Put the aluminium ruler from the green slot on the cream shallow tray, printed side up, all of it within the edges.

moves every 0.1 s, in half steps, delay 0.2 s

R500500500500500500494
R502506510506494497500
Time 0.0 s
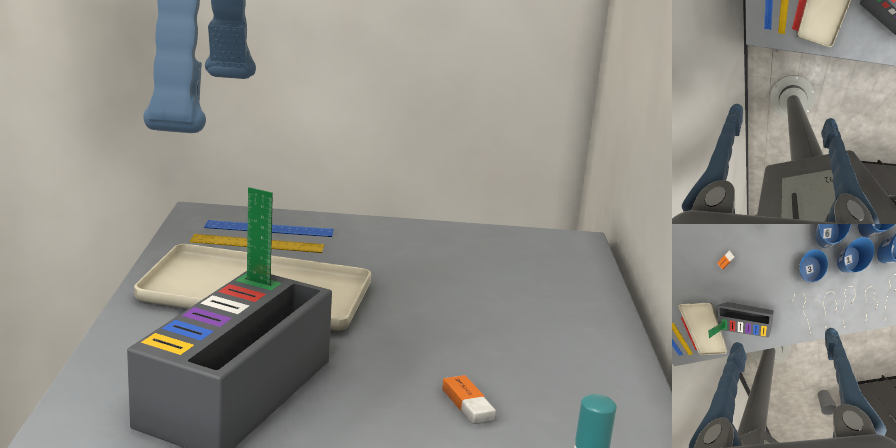C522 R479544404500600500487500401124e444506476 L417541524500600500487500401124e394487604

R500514525513482493482
R502528549521466484500
R503538571528450477485
R505548589536438469500
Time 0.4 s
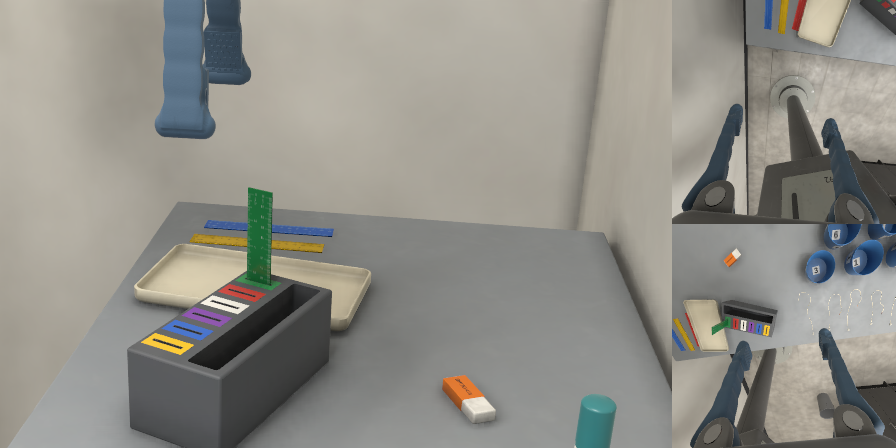C522 R479546407502600505493505400106e444505476 L417541524500600500487500401124e394487604

R505554600539432460485
R505558606539428452500
R505560609536430446487
R507560607533434440500e487488516
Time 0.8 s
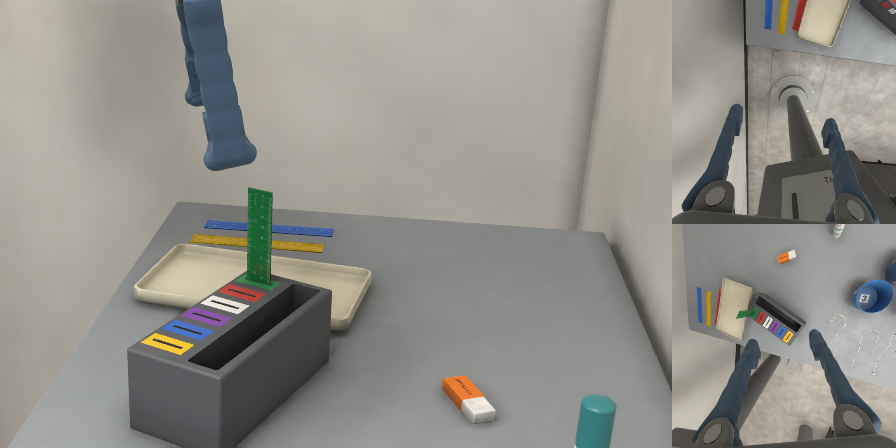C522 R480555422516594529532523408078e441504481 L417541524500600500487500401124e394487604

R507560602531438438491e487476504
R506558596526446439500e493468493
R508556589522452440500e498468482
R508550572517464449500e504482479
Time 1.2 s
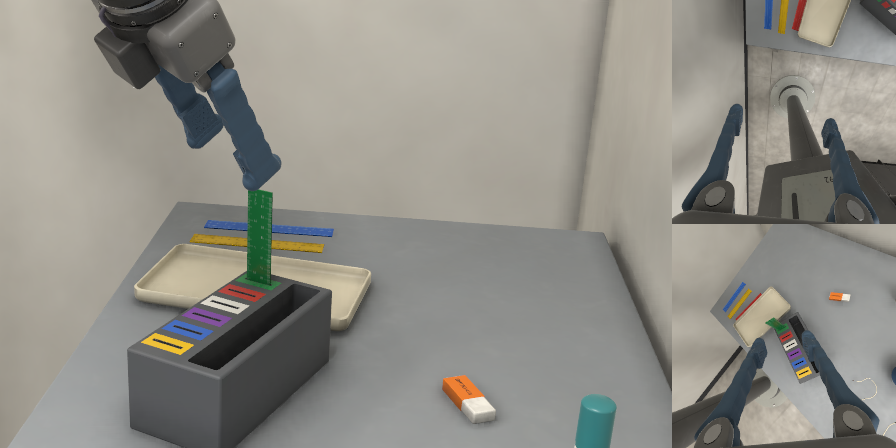C522 R481565441530577556572520434057e439503484 L417541524500600500487500401124e394487604

R509540554511474460500
R506528531507484476500
R504514516503492489497
R501506504501498496500
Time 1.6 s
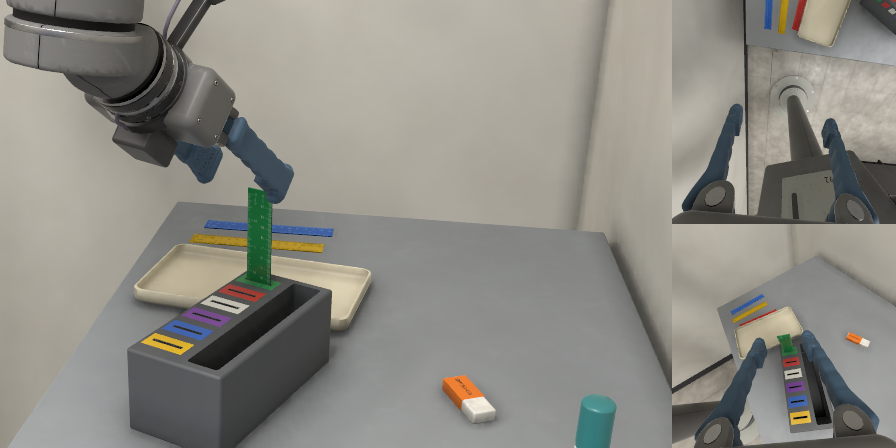C522 R482574453537561570588502452057e439499481 L417541524500600500487500401124e394487604

hold
hold
hold
hold
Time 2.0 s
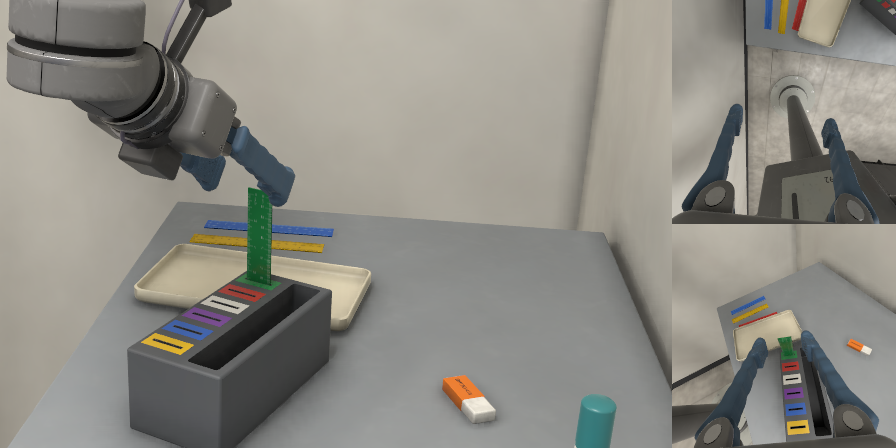C522 R483575454537559572589500454054e440500480 L417541524500600500487500401124e394487604

R503516506500500500495
R506534511500500500488
R509552517
R511558520500500500495
R510556518
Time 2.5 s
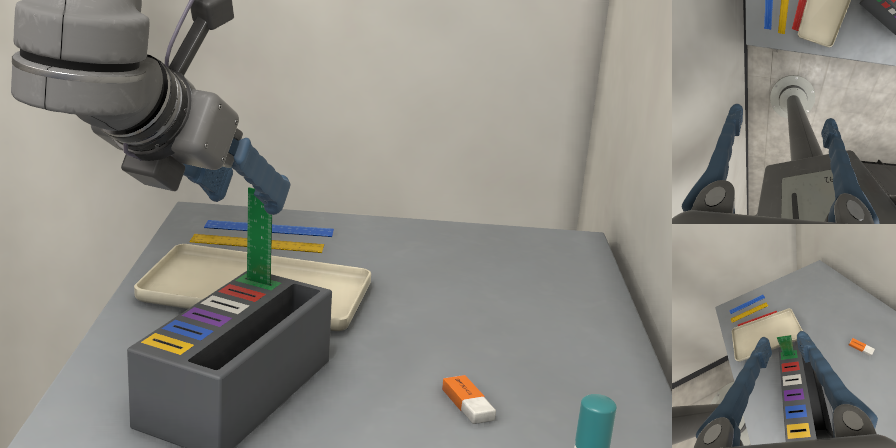C522 R483577455537559572589500454042e440502481 L417541524500600500487500401124e394487604

R509546517
R504528510
R501512504
hold
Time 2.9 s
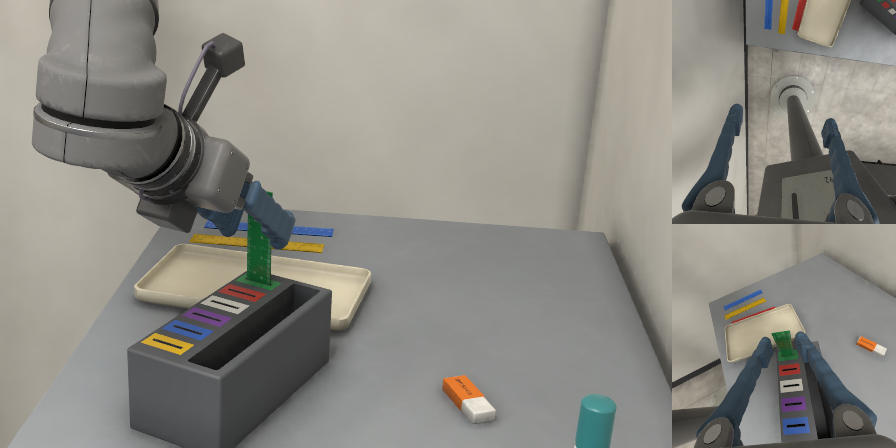C522 R485587458537559572589500454037e442509482 L417541524500600500487500401124e394487604

R500502500500500500463
hold
hold
hold
hold
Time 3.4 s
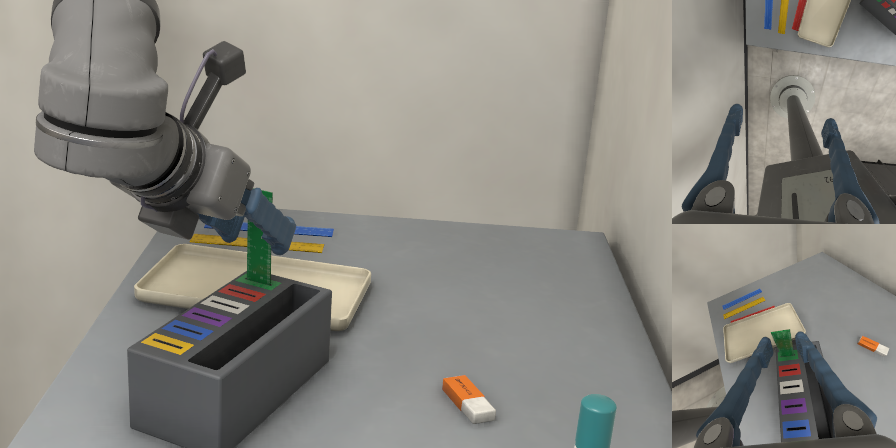C522 R485588459537559572589500454037e442510483 L417541524500600500487500401124e394487604

hold
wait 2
Re500486494
Re500464480
Re500444466
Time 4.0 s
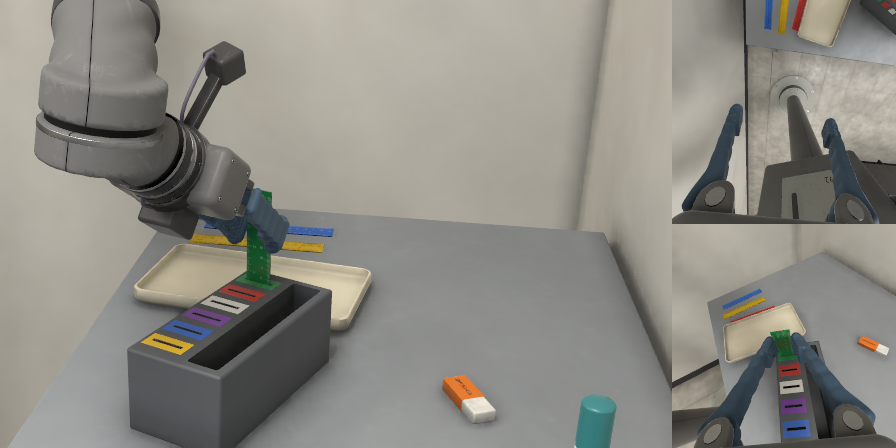C522 R485588459537559572589500454024e442510483 L417541524500600500487500401124e394487604

Re498434456
Re497430449
R499496499e492430448
R499480499e487438465
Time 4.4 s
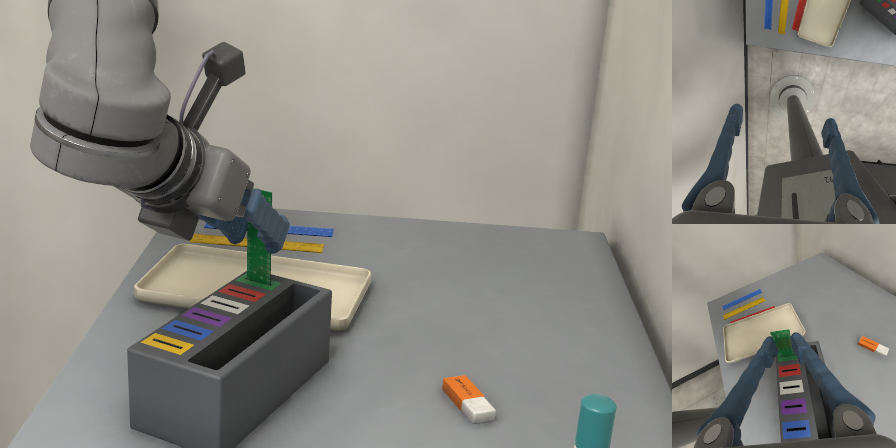C522 R485588459537559572589500454024e442502478 L417541524500600500487500401124e394487604

R500458500e479446487
R500434500
R500416500
R500404500
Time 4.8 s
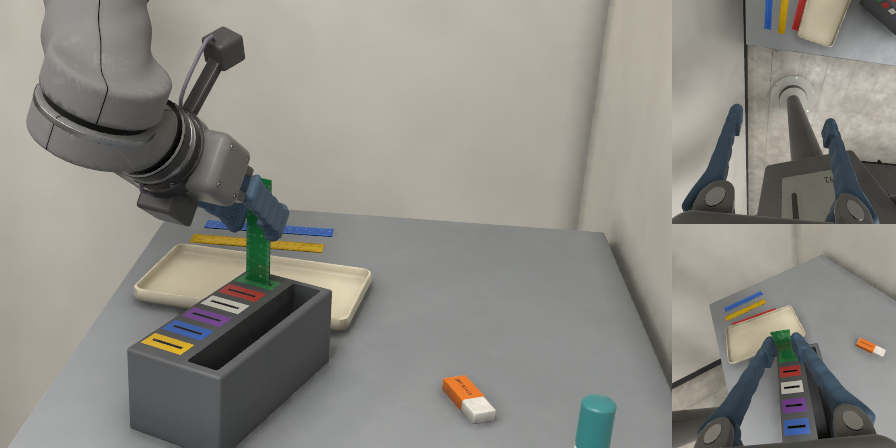C522 R485584459537559572589500454024e440491471 L417541524500600500487500401124e394487604

R500404503500502506500
R504426516496508524500
R507456527493516544500
R510488538489522559500e461484546
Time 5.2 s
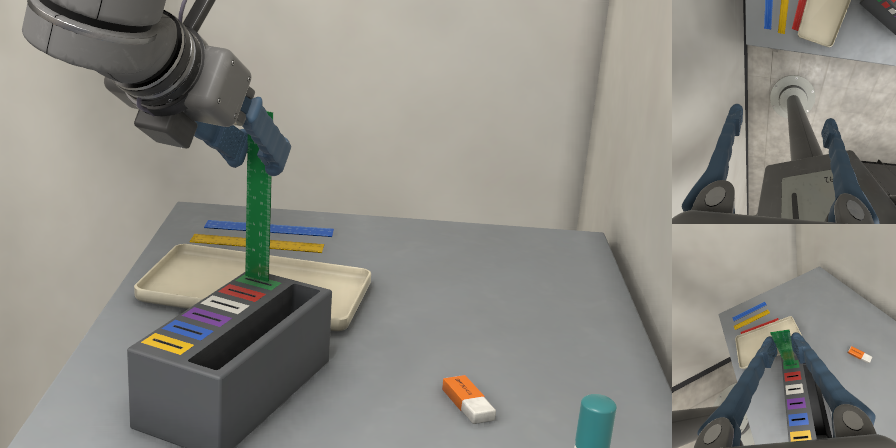C522 R485568459537560571588502453024e433481473 L417541524500600500487500401124e394487604

R510508541488528567500e471488533
R510522544484530568500e477484514
R512530542481534568500e487492510
R512534542477534567500e497504509
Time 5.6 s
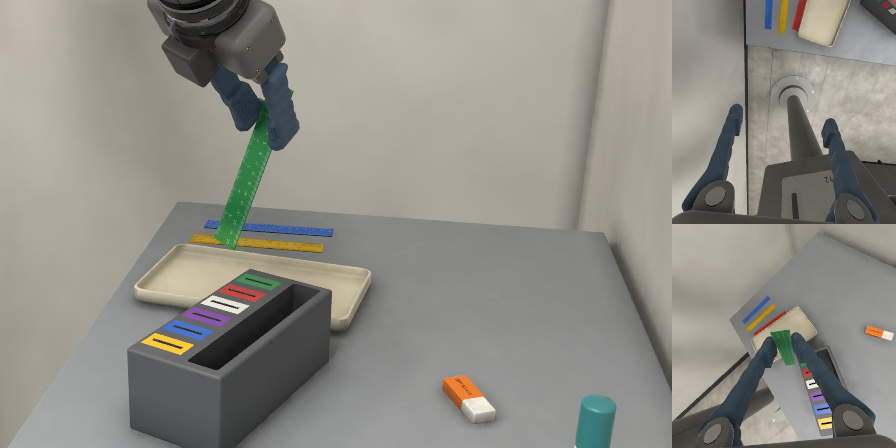C522 R486566465521575563576528441024e426477480 L417541524500600500487500401124e394487604

R510536541474536564500e509520514
R510538541471538561500
R509538542471540558500
R507538541469538554500
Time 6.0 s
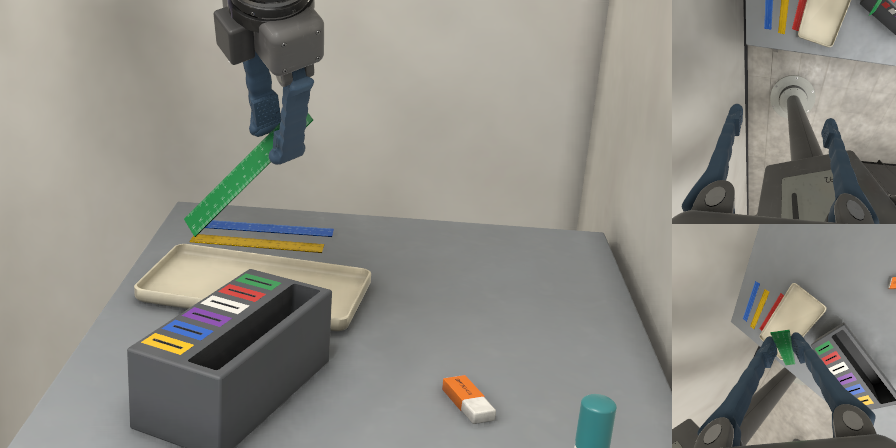C522 R488572473499587549547543423024e425477482 L417541524500600500487500401124e394487604

R509536537469536548500
R507530530472530540500
R506522523479524530500
R503512514489514517500
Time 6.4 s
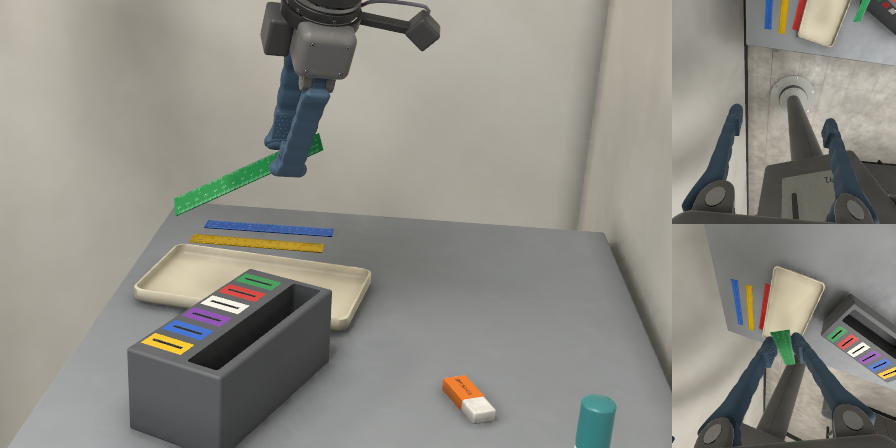C522 R489578479482592535519539410024e430485485 L417541524500600500487500401124e394487604

hold
hold
R500500500500502500500
hold
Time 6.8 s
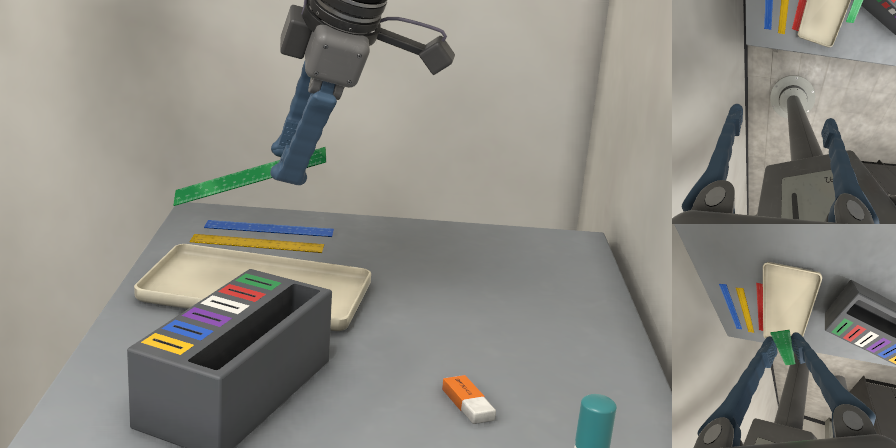C522 R490581482473592529504531405024e433490484 L417541524500600500487500401124e394487604

hold
R501514504496504507500
R502530510490508513500
R503550514485512519500
R504564518480516523500
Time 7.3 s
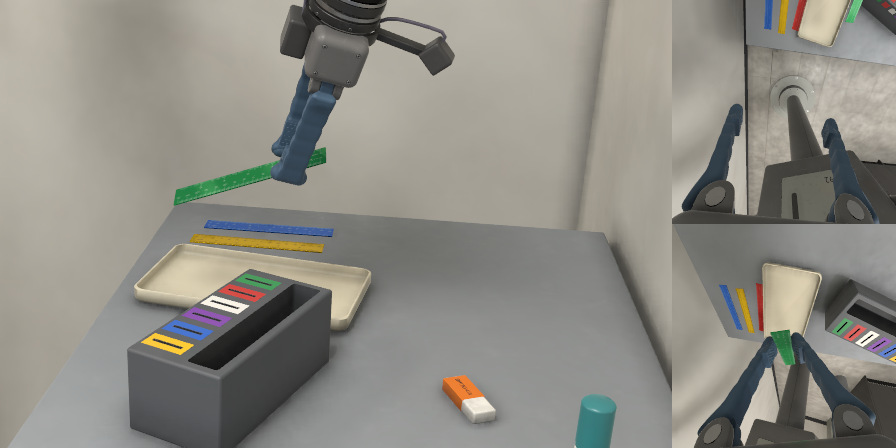C522 R490581482472592529503531405024e433491484 L417541524500600500487500401124e394487604

R506578523476522527500
R507588524473524527500e541606495
R506588523475522526500e534614497
R503582520478518520500e527612496
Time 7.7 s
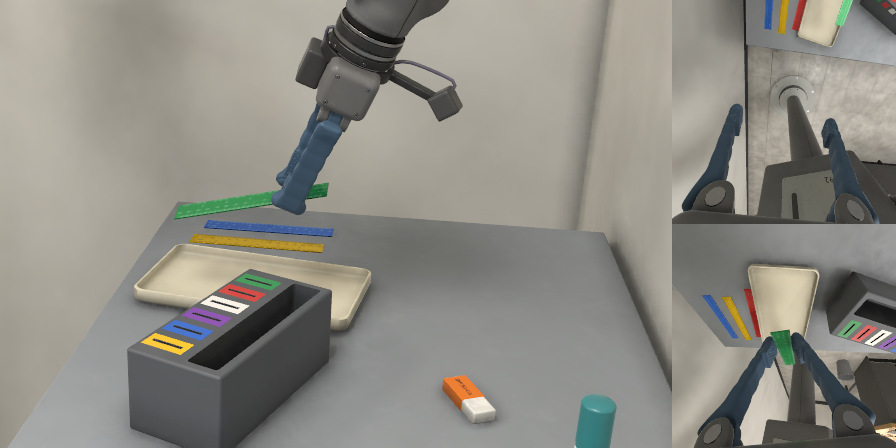C522 R491591485462590521491519402024e439501483 L417541524500600500487500401124e394487604

R502570516486512514500e520594494
R502560510490508510500e513576493
R500550506
R500544503
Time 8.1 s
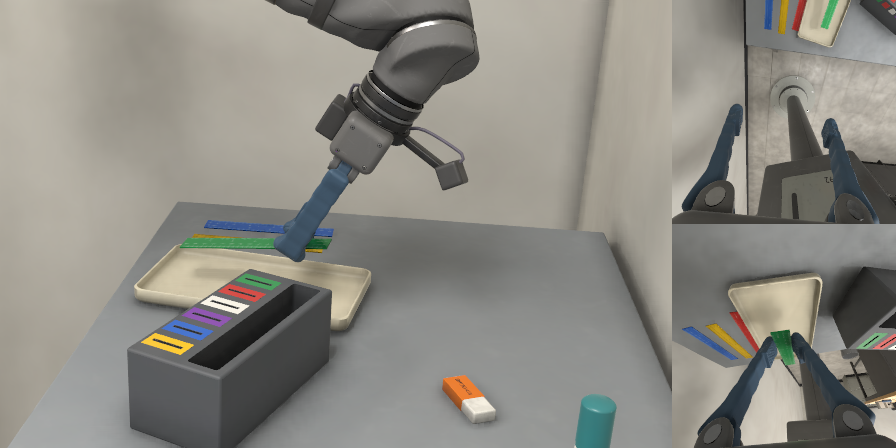C522 R491606489452587513478503402024e444520482 L417541524500600500487500401124e394487604

R500536500
R500530500
R500518500
hold
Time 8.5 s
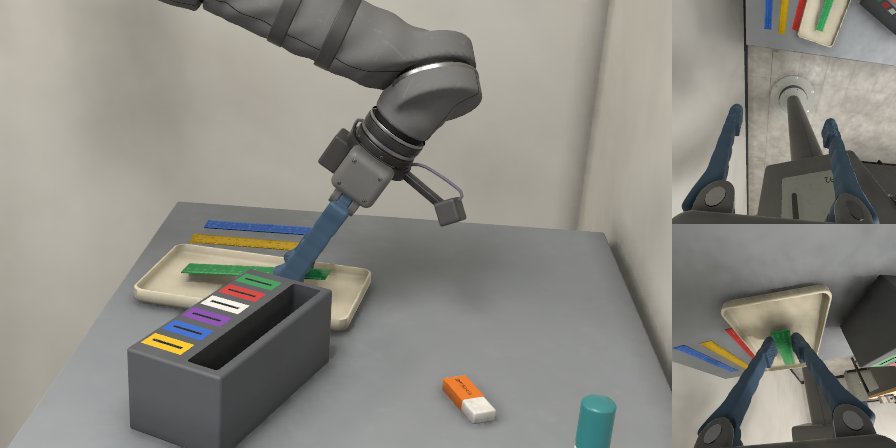C522 R491614489450586512476500403024e446529481 L417541524500600500487500401124e394487604

hold
hold
R500500500500500500510
R500500500500500500508
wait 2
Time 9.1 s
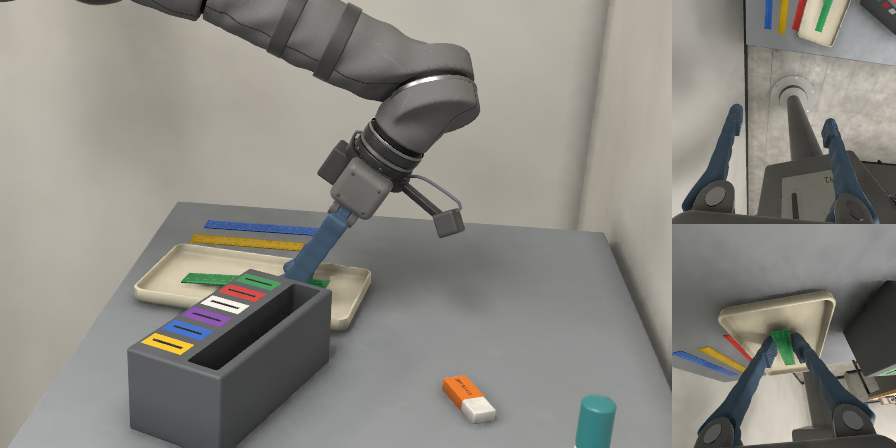C522 R491616489450586513476500403024e446530481 L417541524500600500487500401124e394487604

hold
hold
R501492501
R503476500
R507456499500500500503
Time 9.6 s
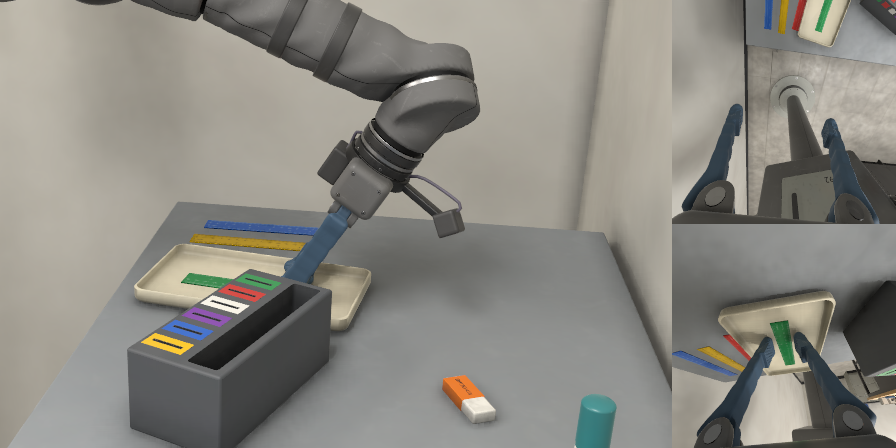C522 R491616489450586513476500403032e446530481 L417541524500600500487500401124e394487604

R511434497
R516416496500500500512
R521404493
R524400493500500500519e508466474
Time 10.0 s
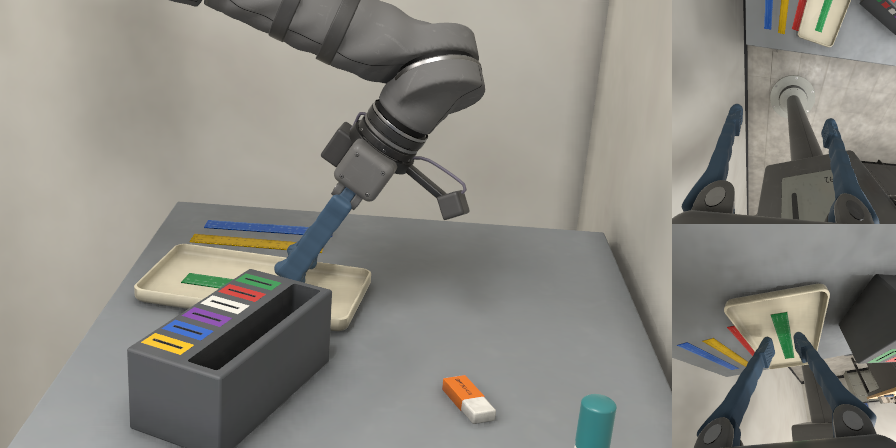C522 R492609489450586513476501403032e446527481 L417541524500600500487500401124e394487604

R525402491e511474469
R521416493499500501523
R517432494
R511456497
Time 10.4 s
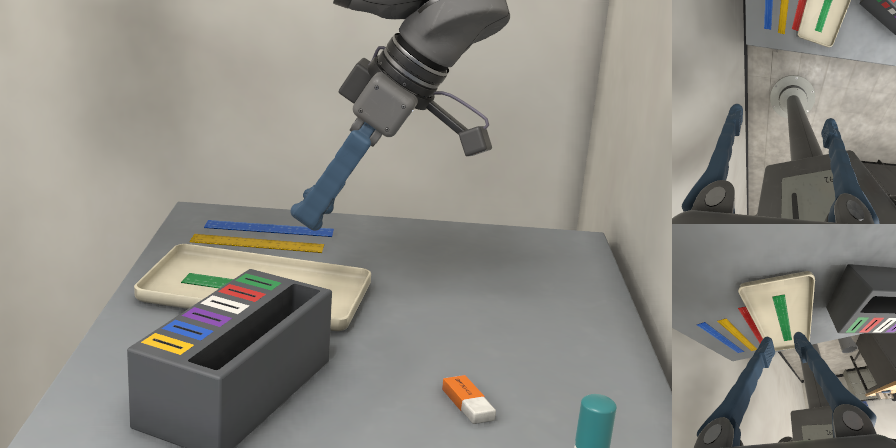C522 R496593488451586513476501403035e447520477 L417541524500600500487500401124e394487604

hold
R503492500
R500498500
hold
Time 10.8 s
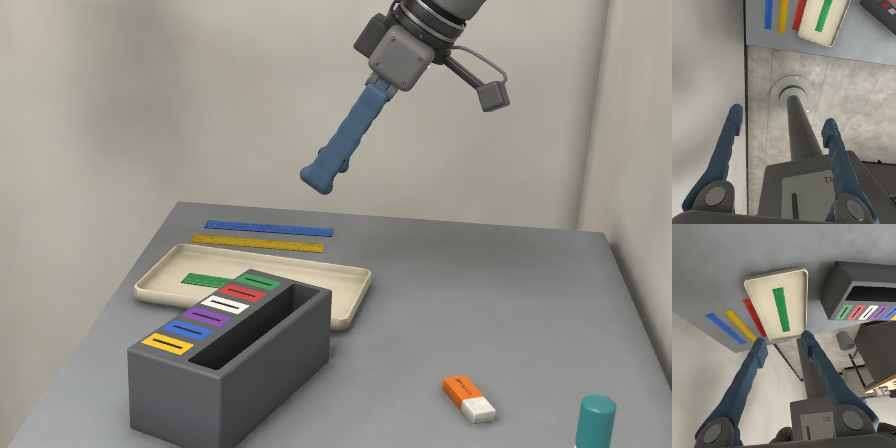C522 R499583488450586512476500403055e449518472 L417541524500600500487500401124e394487604

hold
hold
hold
hold
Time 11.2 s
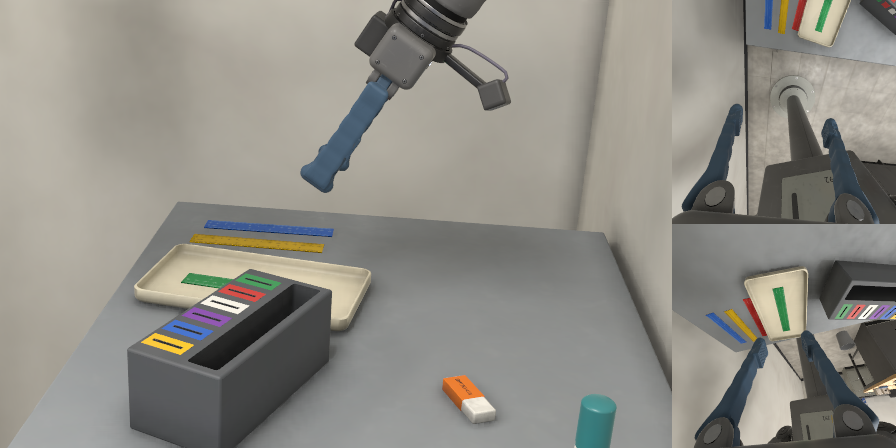C522 R499583488450586512476500403055e449518471 L417541524500600500487500401124e394487604

hold
hold
hold
hold
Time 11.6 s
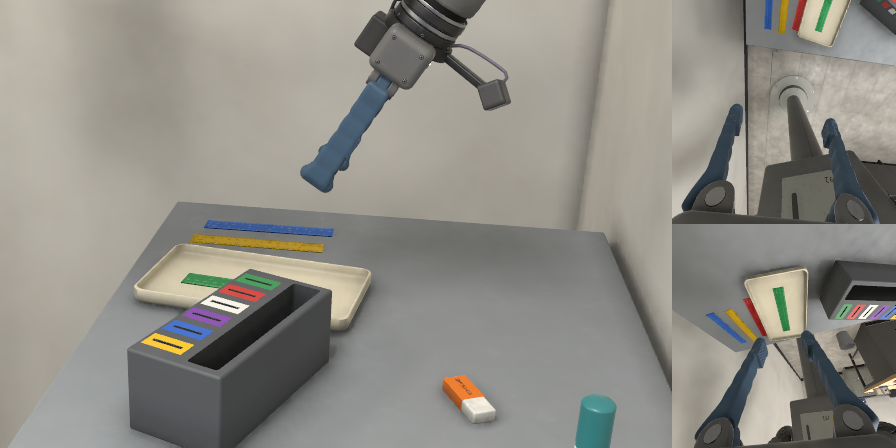C522 R499583488450586512476500403055e449518471 L417541524500600500487500401124e394487604

hold
hold
hold
hold
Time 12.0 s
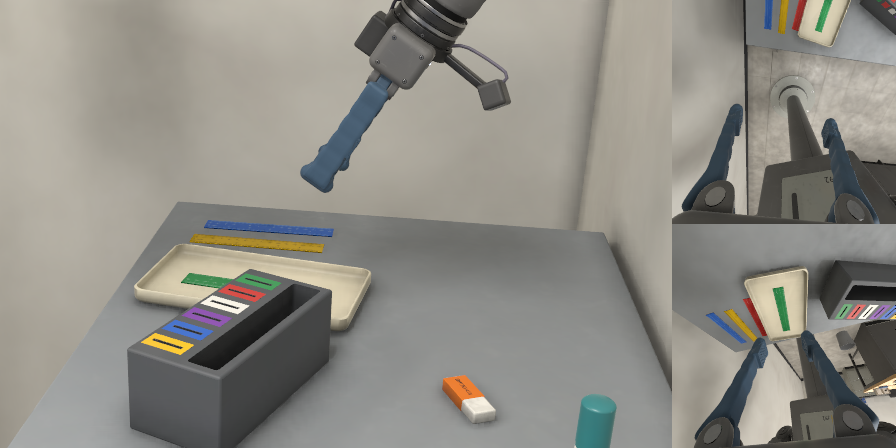C522 R499583488450586512476500403055e449518471 L417541524500600500487500401124e394487604

done
